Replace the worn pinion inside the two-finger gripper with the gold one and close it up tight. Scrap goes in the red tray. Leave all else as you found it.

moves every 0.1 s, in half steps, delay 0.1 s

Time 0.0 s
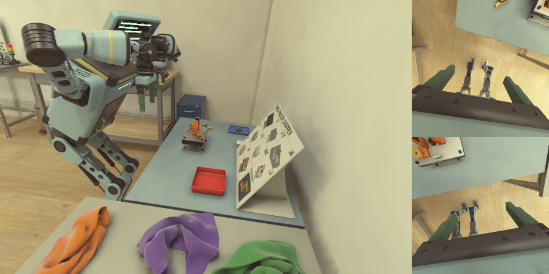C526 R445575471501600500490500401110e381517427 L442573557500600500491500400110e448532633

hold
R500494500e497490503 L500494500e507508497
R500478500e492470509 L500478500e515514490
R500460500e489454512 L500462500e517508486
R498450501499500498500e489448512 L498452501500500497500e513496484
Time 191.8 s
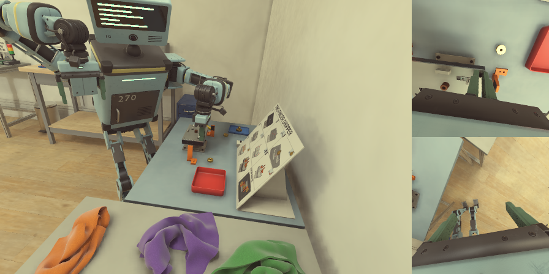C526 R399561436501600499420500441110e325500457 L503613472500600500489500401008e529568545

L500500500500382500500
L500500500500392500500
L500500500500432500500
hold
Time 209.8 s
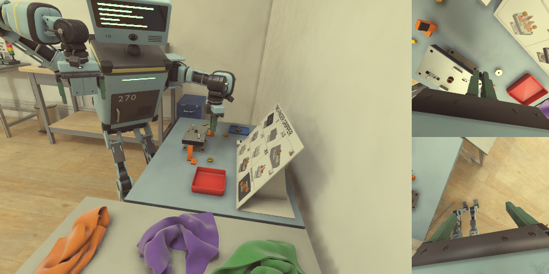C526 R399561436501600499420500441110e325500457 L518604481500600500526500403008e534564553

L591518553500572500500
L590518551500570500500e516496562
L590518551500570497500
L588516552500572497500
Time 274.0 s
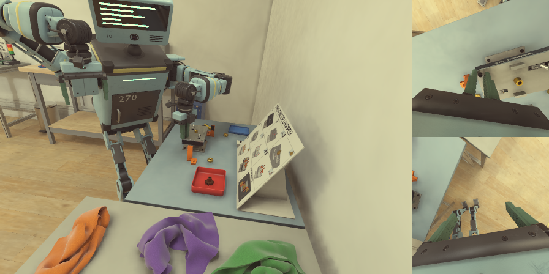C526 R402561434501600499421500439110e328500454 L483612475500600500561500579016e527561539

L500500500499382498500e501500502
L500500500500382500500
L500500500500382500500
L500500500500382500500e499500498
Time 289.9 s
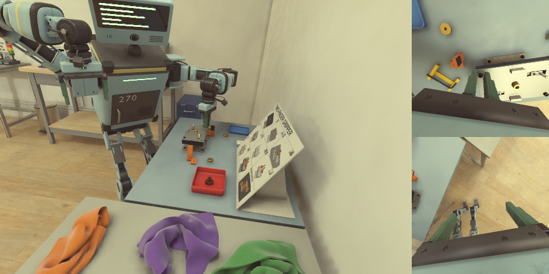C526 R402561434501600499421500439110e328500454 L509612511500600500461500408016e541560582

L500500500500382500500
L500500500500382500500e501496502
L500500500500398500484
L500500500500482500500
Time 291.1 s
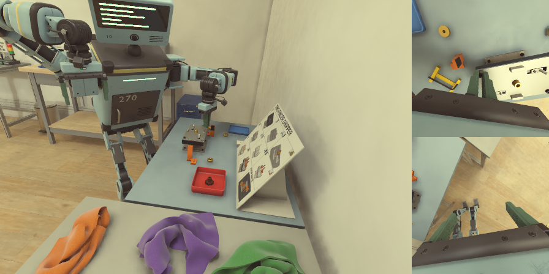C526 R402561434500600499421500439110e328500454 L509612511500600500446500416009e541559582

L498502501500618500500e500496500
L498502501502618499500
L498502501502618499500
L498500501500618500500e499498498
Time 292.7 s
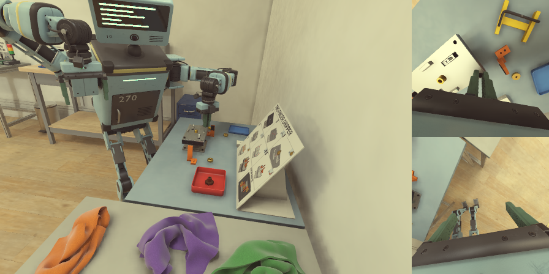C526 R402561434501600499421500439110e328500454 L509612511500600500588500547009e541559582

L500500500500602500510
L500500500500520500507e500496500
L500500500499430498500
L500500500499390498500
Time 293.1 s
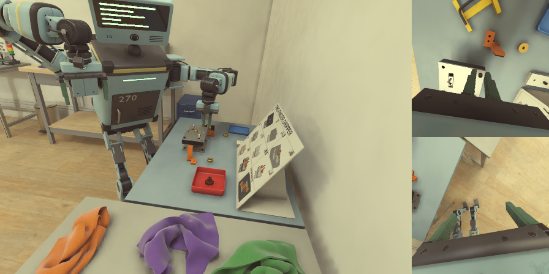C526 R402561434501600499421500439110e328500454 L509612511500600500600500491016e541559582

L500502500500384500500e499498496
L500500500501382502500
L500498500500380500500
L500500500500384500500
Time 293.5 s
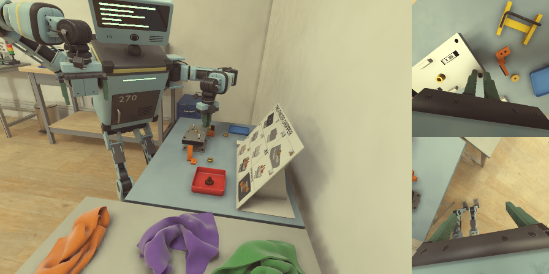C526 R402561434500600499421500439110e328500454 L509612511500600500572500569016e541559582

L500500500500382500500e500498500
L500500500500384500500
L500500500500384500500
L500500500500382500500e501498502
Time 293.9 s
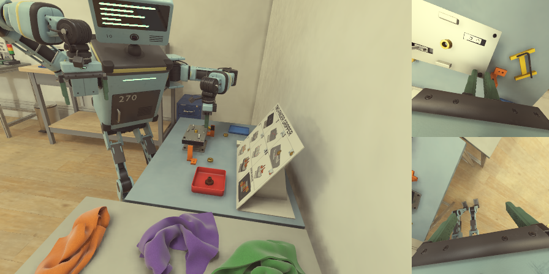C526 R402561434501600499421500439110e328500454 L509612511500600500493500600016e541559582

L502498499500382500500
L500500500500382500500
L500502500500382500500
L500500500500382500500e500496500
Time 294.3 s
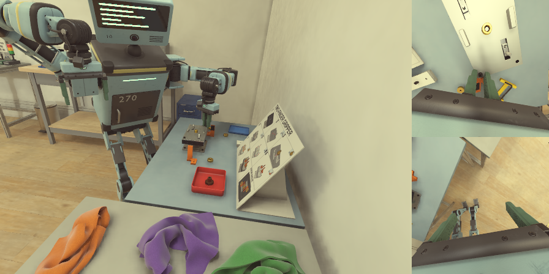C526 R402561434501600499421500439110e328500454 L509612511500600500418500558016e541559582

L500498500500382500500
L499498498500382500500
L500502500500382500500
L500500500498382501500e500498503
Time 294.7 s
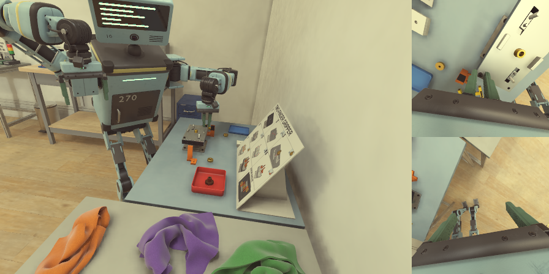C526 R402561434501600499421500439110e328500454 L509612511500600500404500473016e541560582

L500500500498382501500
L500500500500384500500
L500500500500382500500e501498502
L500500500500382500500
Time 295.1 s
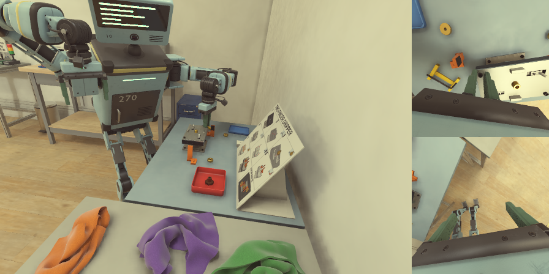C526 R402561434501600499421500439110e328500454 L509612511500600500460500408016e541560582

L500500500500382500500
L500500500500382500500
L500500500500390500500e500496500
L500500500500430500500
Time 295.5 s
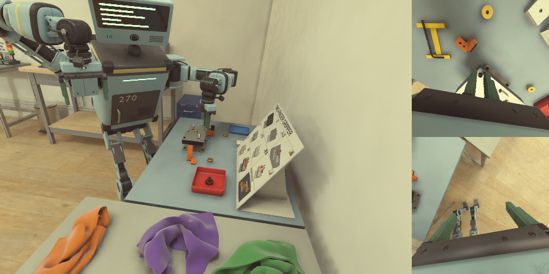C526 R402561434501600499421500439110e328500454 L509612511500600500546500411016e541560582

hold
hold
hold
L500500500500550500484
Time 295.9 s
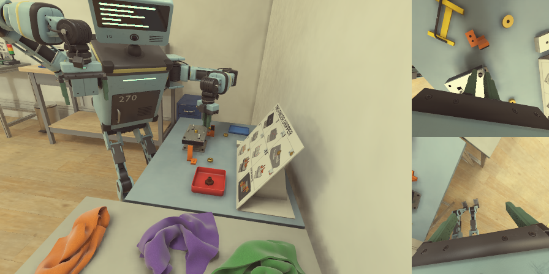C526 R402561434501600499421500439110e328500454 L509612511500600500571500429016e541559582

L500500500500598500500
L500500500500616500500e500498500
L500500500500616500500
L500500500500618500500
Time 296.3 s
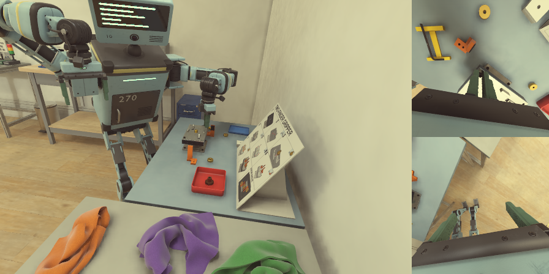C526 R402561434501600499421500439110e328500454 L509612511500600500520500402009e541560582

L500500500500620500500e500498500
L500500500500616500500
L500500500500618500500
L500500500500618500500e499496498
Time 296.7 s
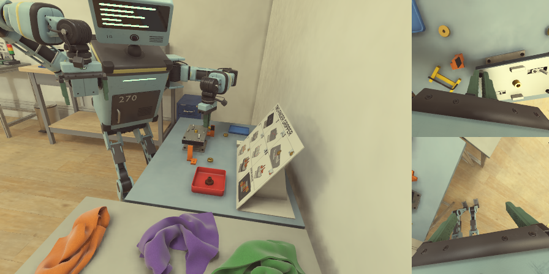C526 R402561434501600499421500439110e328500454 L509612511500600500437500422009e541560582

L500500500500618500500
L500500500500618500500
L500500500500618500500
L500500500500618500500e500498500
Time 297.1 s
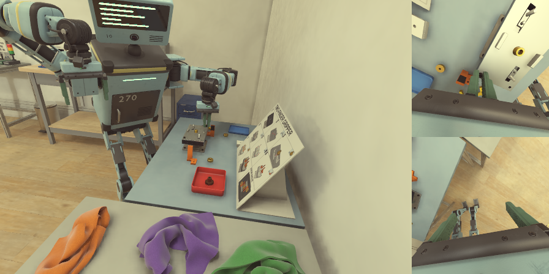C526 R402561434501600499421500439110e328500454 L509612511500600500400500500009e541560582

L500500500502618499500
L500500500502616499500
L500500500500618500500e500498500
L500500500500618500500
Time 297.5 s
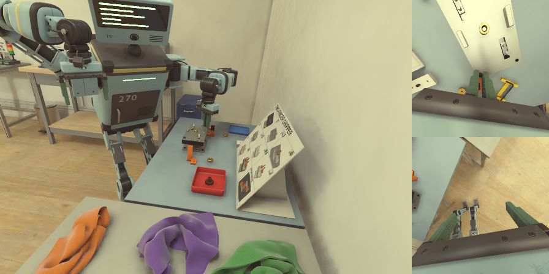C526 R402561434501600499421500439110e328500454 L509612511500600500436500577009e541560582

L500500500500618500500
L500500500500618500500e501496502
L500500500500618500500
L500500500500616500500
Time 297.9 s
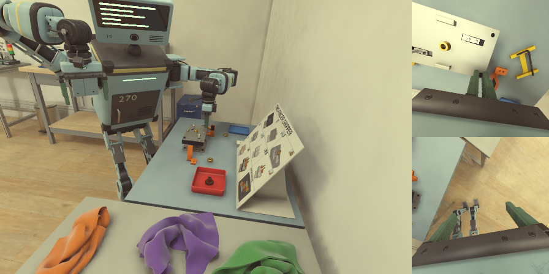C526 R402561434500600499421500439110e328500454 L509612511500600500520500598009e541559582

L500500500500618500500e501496504
L500500500500618500500
L500500500500618500500
L500500500500618500500
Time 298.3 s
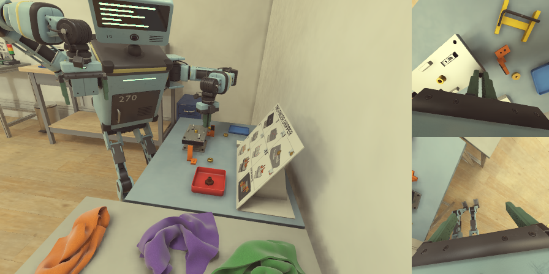C526 R402561434501600499421500439110e328500454 L509612511500600500583500556009e541559582

L500500500500602500510e500496500
L500500500500518500507
L500500500500432500500
L500500500500390500500
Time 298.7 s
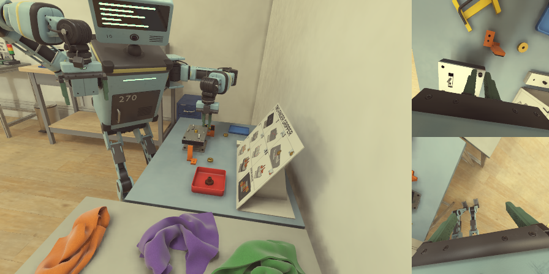C526 R402561434501600499421500439110e328500454 L509612511500600500600500491016e541559582

L500500500500382500500e500498500
L500500500500382500500
L500500500500384500500
L500500500500382500500e501498502
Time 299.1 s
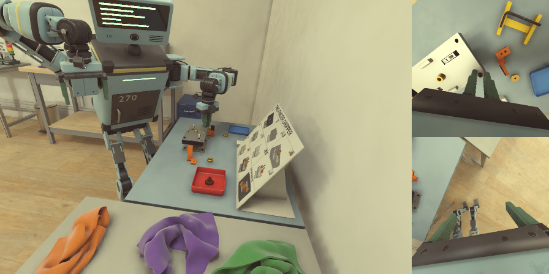C526 R402561434501600499421500439110e328499454 L509612511500600500573500569016e541559582

L500498500500382500500
L500500500500384500500
L500500500500382500500
L500500500500382500500e500496500
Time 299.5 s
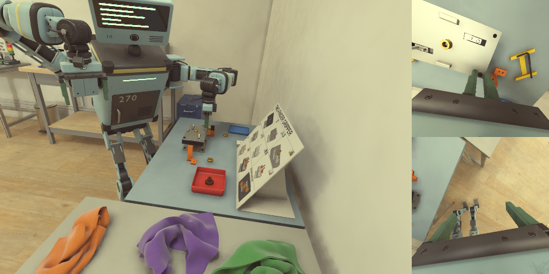C526 R402561434501600499421500439110e328500454 L509612511500600500493500600016e541559582

L500500500500382500500
L500500500500382500500
L500500500500382500500
L500500500500382500500e500496500
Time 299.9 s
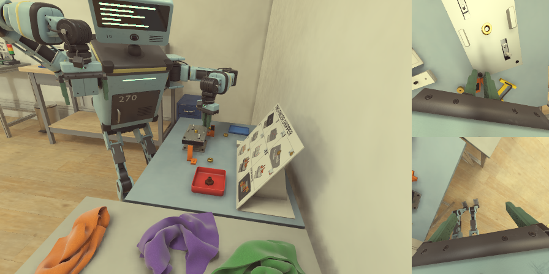C526 R402561434501600499421500439110e328500454 L509612511500600500418500557016e541560582

L500500500500382500500
L500500500500382500500
L500500500500384500500
L500500500500382500500e501496502
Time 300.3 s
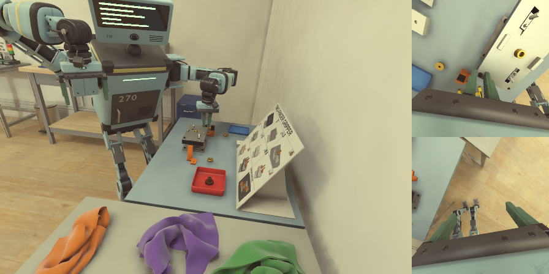C526 R402561434501600499421500439110e328500454 L509612511500600500404500473016e541560582

L500500500498382501500
L500498500498382501500
L500500500500382500500
L500500500500382500500e500498500
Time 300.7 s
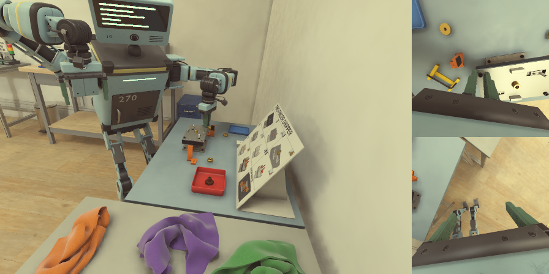C526 R402561434501600499421500439110e328500454 L509612511500600500460500408016e541560582

L500500500500382500500
L500500500500382500500
L500500500500400500484e500498500
L500500500500482500500
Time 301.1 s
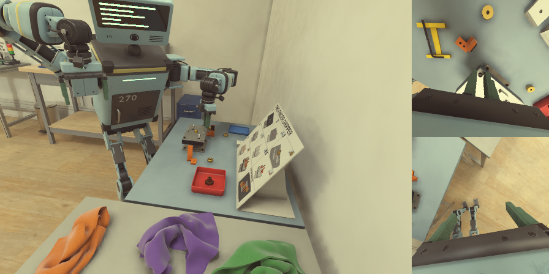C526 R402561434501600499421500439110e328500454 L509612511500600500536500407016e541560582

L500500500500568500500
L500500500500610500500
L500500500500618500500e500496500
L500500500500618500500
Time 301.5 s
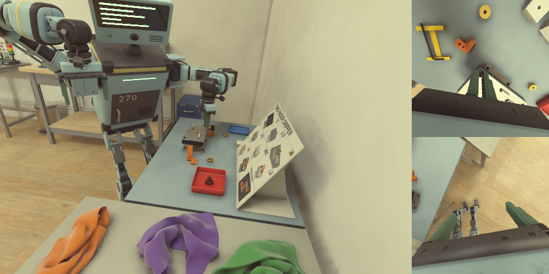C526 R402561434501600499421500439110e328500454 L509612511500600500521500402008e541560582

L500500500500618500500
L500500500500618500500e500498500
L500500500500618500500
L500500500500618500500
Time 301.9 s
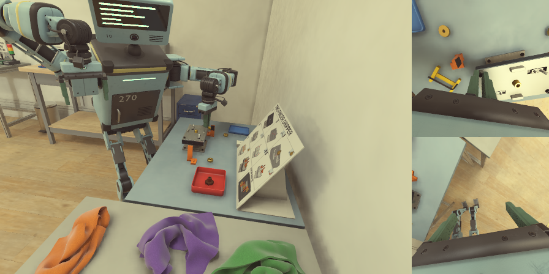C526 R402561434501600499421500439110e328500454 L509612511500600500437500422008e541560582

L500500500500618500500e500500500
L500500500500616500500
L500500500500618500500e501496502
L500500500500618500500
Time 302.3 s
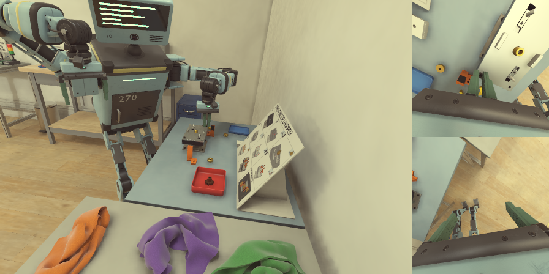C526 R402561434501600499421500439110e328500454 L509612511500600500401500489008e541560582

L500500500500618500500
L500500500499618498500e499496498
L500500500499616498500
L500500500500618500500
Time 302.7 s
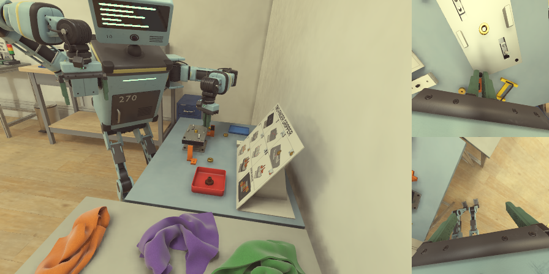C526 R402561434501600499421500439110e328500454 L509612511500600500437500577008e541559582

L500500500500618500500
L500500500500618500500e501496502
L500500500500618500500
L500500500499618498500
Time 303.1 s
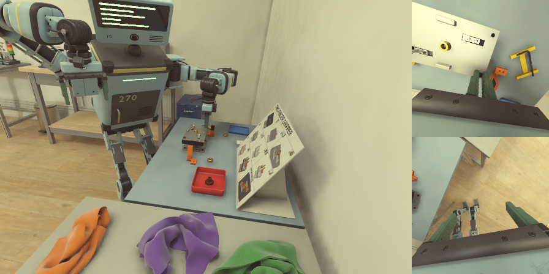C526 R402561434500600499421500439110e328500454 L509612511500600500519500598008e541559582

L500500500499616498500e499496498
L500500500500618500500
L500500500500618500500
L500500500500618500500
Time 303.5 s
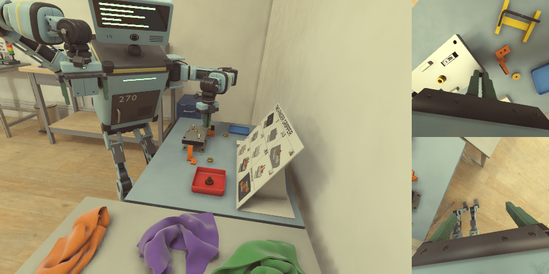C526 R402561434501600499421500439110e328500454 L509612511500600500583500556008e541559582

L500500500500610500500e500496500
L500500500500568500500
L500500500500524500500
hold
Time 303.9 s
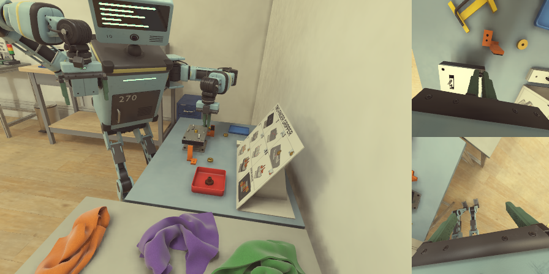C526 R402561434501600499421500439110e328500454 L509612511500600500597500476008e541559582

hold
L500500500500450500510
L500500500500402500508
L500500500500384500500e500498500
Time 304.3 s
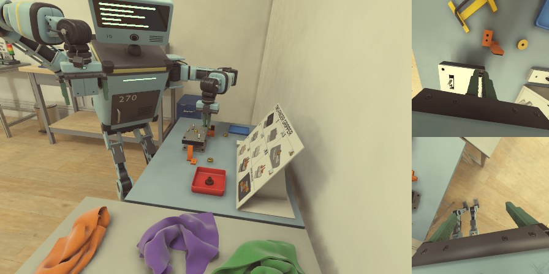C526 R402561434501600499421500439110e328500454 L509612511500600500598500478009e541559582

L500500500500384500500
L500500500500382500500
L500500500500382500500e501500502
L500500500500384500500
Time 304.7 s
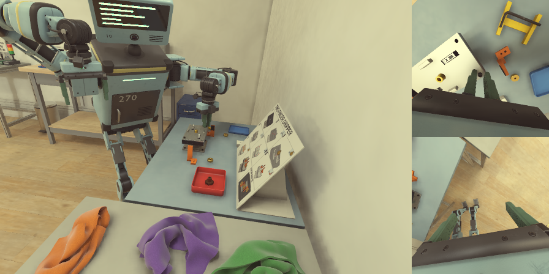C526 R402561434501600499421500439110e328500454 L509612511500600500572500569016e541559582

L500500500500382500500
L500500500500380500500e500498500
L500500500500382500500
L500500500500382500500
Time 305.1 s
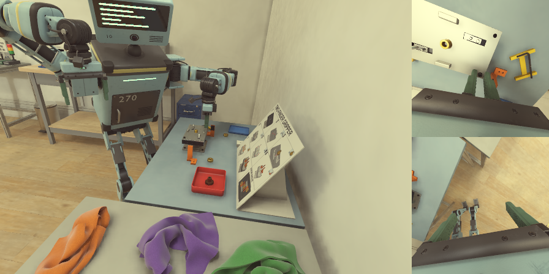C526 R402561434501600499421500439110e328500454 L509612511500600500492500600016e541559582

L500500500500382500500e501500502
L499498498500382500500
L500498500500382500500
L500500500500384500500e500498500
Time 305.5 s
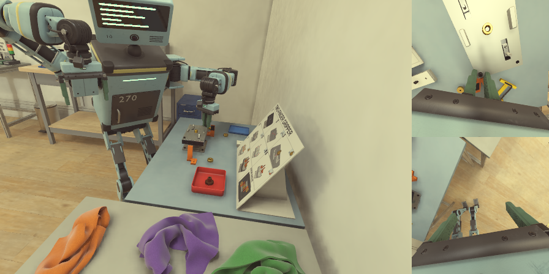C526 R402561434500600499421500439110e328500454 L509612511500600500424500566016e541559582

L500500500500382500500
L500500500498382501500
L500502500498384501500e500500503
L500500500500382500500
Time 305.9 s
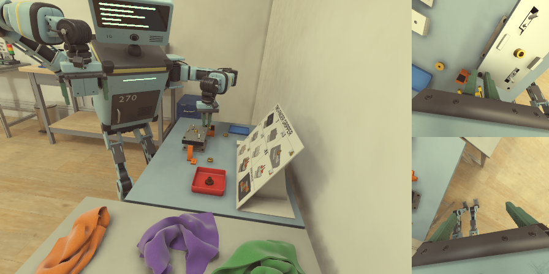C526 R402561434501600499421500439110e328500454 L509612511500600500404500473016e541560582

L500500500500382500500
L500500500500382500500e500500500
L500500500500382500500
L500500500500382500500
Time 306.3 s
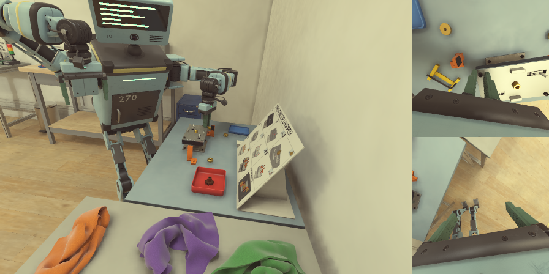C526 R402561434501600499421500439110e328500454 L509612511500600500460500408016e541560582

L500500500500380500500e501498502
L500500500500382500500
L500500500498398501484
L500500500498480501500
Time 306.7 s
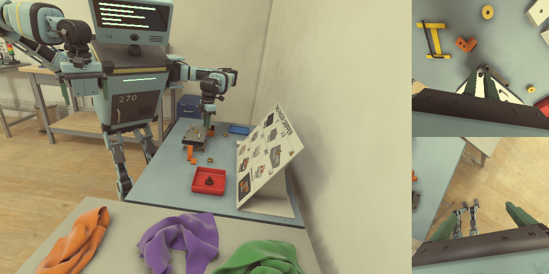C526 R402561434500600499421500439110e328500454 L509612511500600501546500411016e541560582

L500500500500568500500e500496500
L500500500502612499500
L500500500500618500500
L500500500500618500500e500498500
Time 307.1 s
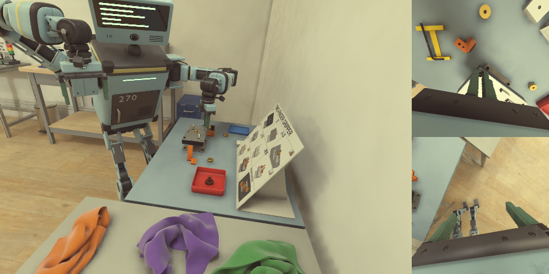C526 R402561434501600499421500439110e328500454 L509612511500600500521500402009e541560582

L500500500500618500500
L500500500500618500500
L500500500500618500500e500498500
L500500500500618500500
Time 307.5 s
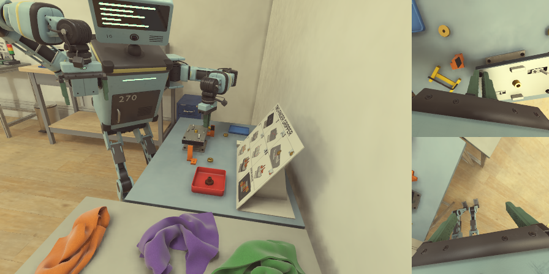C526 R402561434501600499421500439110e328500454 L509612511500600500437500422009e541560582

L500500500500618500500
L500500500500618500500e500498500
L500500500500618500500
L500500500500618500500
